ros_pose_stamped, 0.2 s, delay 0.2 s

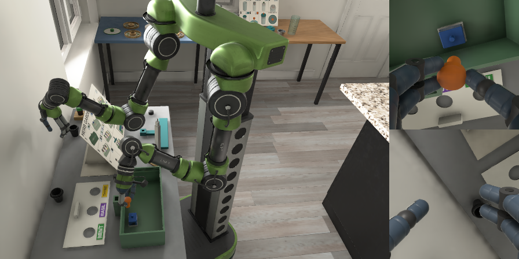R 551 -303 1043, 1 0 -100, -61 79 0, 53, tips 0 -36 145, 12 34 147, -12 34 147. L 404 105 939, 1 -1 -100, 70 71 0, 21, tips 0 19 144, 12 -19 146, -12 -19 146. Base. Camera 613 828 1916, -44 -63 -64, -85 53 6
right_pose: {position: {x: 0.5507, y: -0.3031, z: 1.0430}, orientation: {x: -0.321, y: 0.947, z: 0.000, w: 0.004}}
right_gripper: {position: 0.0529}
right_thumb: {thumb_x: 0.0000, thumb_y: -0.0355, thumb_z: 0.1453}
right_index: {index_x: 0.0115, index_y: 0.0344, index_z: 0.1467}
right_middle: {middle_x: -0.0115, middle_y: 0.0344, middle_z: 0.1468}
left_pose: {position: {x: 0.4037, y: 0.1054, z: 0.9390}, orientation: {x: 0.379, y: 0.926, z: -0.002, w: 0.006}}
left_gripper: {position: 0.0206}
left_thumb: {thumb_x: 0.0000, thumb_y: 0.0186, thumb_z: 0.1444}
left_index: {index_x: 0.0115, index_y: -0.0188, index_z: 0.1462}
left_middle: {middle_x: -0.0115, middle_y: -0.0193, middle_z: 0.1463}
base: {forward: 0.0000, left: 0.0000, turn_left: 0.000}

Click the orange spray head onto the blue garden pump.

right_pose: {position: {x: 0.5515, y: -0.3032, z: 1.0425}, orientation: {x: -0.321, y: 0.947, z: 0.000, w: 0.004}}
right_gripper: {position: 0.0536}
right_thumb: {thumb_x: 0.0000, thumb_y: -0.0352, thumb_z: 0.1453}
right_index: {index_x: 0.0115, index_y: 0.0343, index_z: 0.1467}
right_middle: {middle_x: -0.0115, middle_y: 0.0343, middle_z: 0.1469}
left_pose: {position: {x: 0.3925, y: 0.1116, z: 0.8851}, orientation: {x: 0.342, y: 0.940, z: -0.003, w: 0.000}}
left_gripper: {position: 0.0057}
left_thumb: {thumb_x: 0.0000, thumb_y: 0.0034, thumb_z: 0.1380}
left_index: {index_x: 0.0115, index_y: -0.0058, index_z: 0.1414}
left_middle: {middle_x: -0.0115, middle_y: -0.0054, middle_z: 0.1414}
base: {forward: -0.0001, left: 0.0000, turn_left: 0.000}
